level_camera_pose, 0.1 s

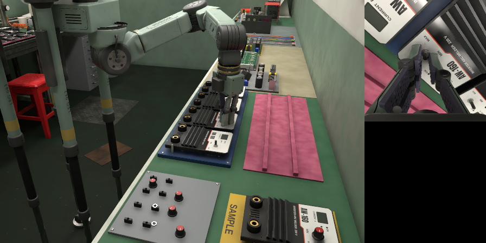R 132 411 837, 0 100 0, -54 0 84, 10. Base. Camera 1264, 0 45 89, 100 0 0
R533603459500600500446500584010 B500500500

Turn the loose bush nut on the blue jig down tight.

R533603458500600500497500600009
